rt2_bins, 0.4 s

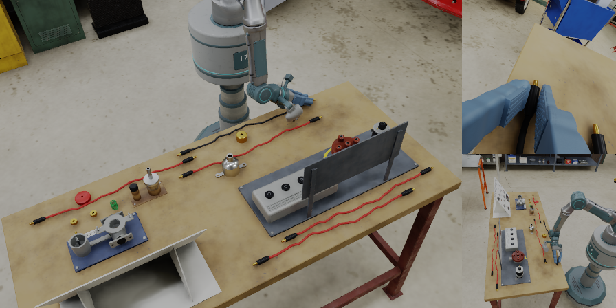R 529 32 19, 14 84 -52, 99 -9 13, 13. Base. Camera 1546 -911 1212, -59 33 -73, 54 84 -6

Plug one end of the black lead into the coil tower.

0 128 139 172 123 123 131 255 128 128 128
